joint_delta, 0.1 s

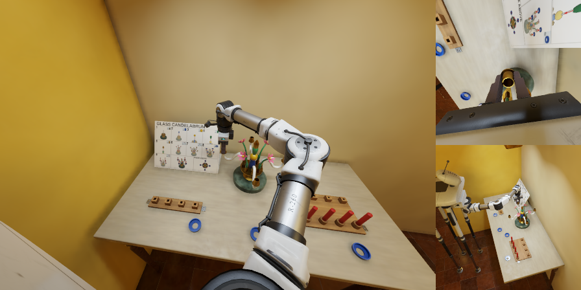R joints 17 103 -97 77 -76 86 134, 802 222 1001, 0 1 -100, 96 26 0, 24. Torso joints 682. Base. Camera 250 32 1486, 73 29 -62, 37 -93 0

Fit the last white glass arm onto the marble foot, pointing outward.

R499497497501497496501476 B500500500
